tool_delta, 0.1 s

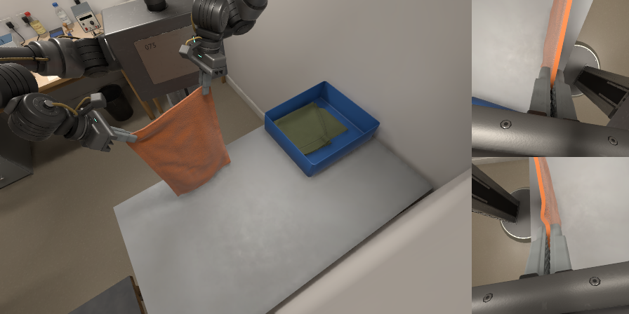R -334 493 389, 42 83 36, 65 0 -76, 3. L -142 492 554, -26 94 -22, -65 0 76, 3. Camera 996, -8 85 53, 100 9 0

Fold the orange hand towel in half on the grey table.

R492509512500500500497 L495490512500500500497
